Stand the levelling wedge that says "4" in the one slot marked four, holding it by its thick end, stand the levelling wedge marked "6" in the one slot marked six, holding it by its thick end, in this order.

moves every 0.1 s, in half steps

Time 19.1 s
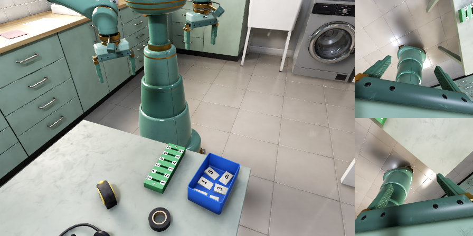C538 R440599441499600499411499454110e381516472 L520584477500600501411500454110e531541547

hold
R509498490500496500500
R523494475500492500500
R542490458500484500500
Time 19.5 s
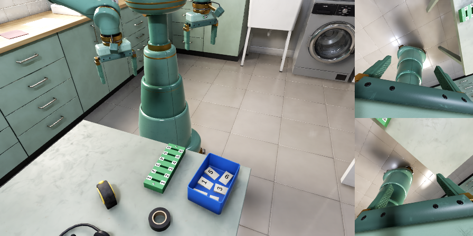C538 R442599439499600499413499451110e384517470 L520584477500600501411501454110e531541547

R557486441500478500500
R566484431500474500500
R567484429500474500500
R569484429498474499500
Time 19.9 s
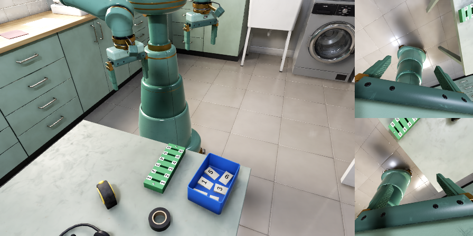C538 R455596425499600500423500436110e399519463 L520584477500600501411501454110e531541547

R567484429498474499500
R569482427498472499500
R569482427498472499500
R560486438498478499500
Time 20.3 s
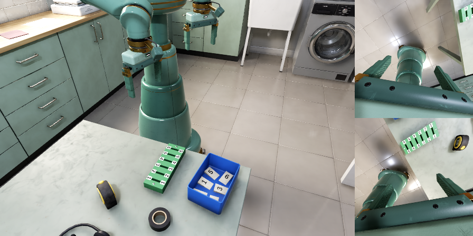C538 R470593409500600501438500422110e420517456 L520584477500600501411501454110e531541547

R544488452498484499500
R527492470498490499500 L499498502
R509496488498496499500
hold
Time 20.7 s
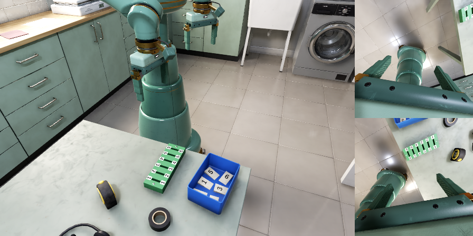C538 R477591402500600500444500417110e433513454 L520584477500600501411500454110e531541547

hold
hold
R500504500 L500504500
R500514500e503518503 L500514500e500514500
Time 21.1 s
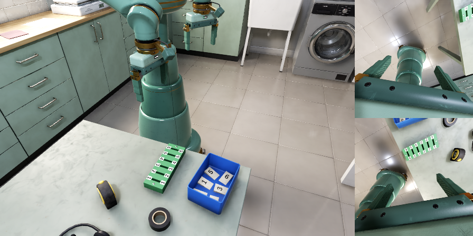C538 R477592402500600500444500417110e433513454 L520585477500600501411500454110e531541547

R500526500e501538504 L499526502e500530500
R499538502e500550506 L499538502e500542500
R500548500e507552506 L500548500e502542501
R501552502e509550506 L500550500e504542501
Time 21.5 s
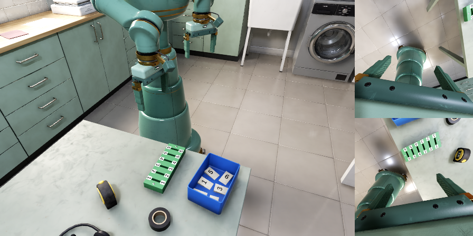C538 R476601402500600500444500417110e434522455 L520594477500600501411501454110e531549547

R501546502e503546503 L500544500e502542501
R500540500e499546502 L499540502e500542500
R498540499e499548502 L499540502e500542500
R500540500e499548502 L500542500e500542500
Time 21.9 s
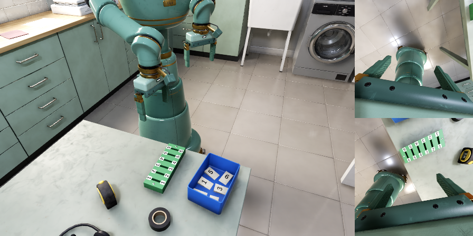C538 R476611402500600500444500417110e434533456 L520604477500600501411501454110e531558548

R500540500e499546502 L500540500e501542498
R499540502e498546499 L500538500e500542500
R499538502e498546501 L499538502e500542500
R500536500e498546501 L499536502e500542500
